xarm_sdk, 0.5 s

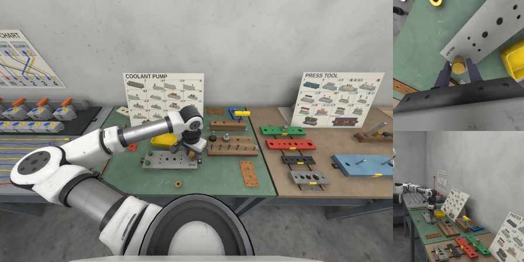R 557 20 62, 0 0 -100, 53 85 0, 37. Base. Head 0 49. Camera 248 0 576, 66 0 -75, 0 -100 0
arm.set_servo_cartesian([557.3, 19.7, 61.8, 180.0, -0.4, 147.8])
arm.set_gripper_position(289)
base.move(0.0, 0.0, 0.0)
head.move(0.0, 48.7)

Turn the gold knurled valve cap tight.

arm.set_servo_cartesian([557.2, 19.7, 64.5, 179.9, -0.3, 176.9])
arm.set_gripper_position(288)
base.move(-0.2, -0.1, 0.0)
